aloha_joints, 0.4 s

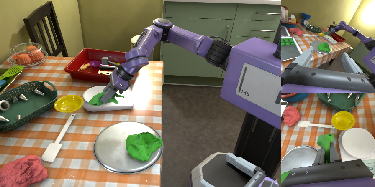R joints 127 76 59 113 36 90 43, 560 -418 114, 55 -32 -77, -50 -86 0, 17. L joints 129 37 28 84 64 -82 98, 565 115 190, -2 -99 -13, -98 0 18, 94. Torso joints 554. Camera 969 287 712, -53 -62 -58, -76 64 1
[2.257, 0.639, 0.491, 1.466, 1.114, -1.431, 1.716, 1.00, 2.210, 1.323, 1.030, 1.979, 0.632, 1.572, 0.756, 0.18, 0.554]

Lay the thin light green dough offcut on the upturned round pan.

[2.257, 0.639, 0.491, 1.466, 1.115, -1.432, 1.716, 1.00, 2.168, 1.303, 1.067, 1.983, 0.816, 1.340, 0.583, 0.17, 0.554]
